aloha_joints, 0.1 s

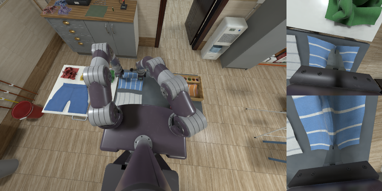R joints -32 72 21 51 -1 37 122, 488 72 876, 0 -1 -100, 100 1 0, 2. L joints 12 62 25 69 0 23 -102, 495 278 876, 1 0 -100, 100 0 1, 2. Torso joints 863. Base. Camera 0 7 1713, 36 3 -93, 9 -100 0
[0.201, 1.077, 0.443, 1.209, -0.001, 0.403, -1.772, 0.02, -0.551, 1.250, 0.359, 0.887, -0.014, 0.644, 2.127, 0.02, 0.863, 0.000, 0.000, 0.000]

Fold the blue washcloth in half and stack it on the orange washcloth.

[0.200, 1.010, 0.447, 1.257, -0.002, 0.423, -1.771, 0.01, -0.551, 1.184, 0.368, 0.931, -0.015, 0.661, 2.128, 0.01, 0.863, 0.000, 0.000, 0.000]
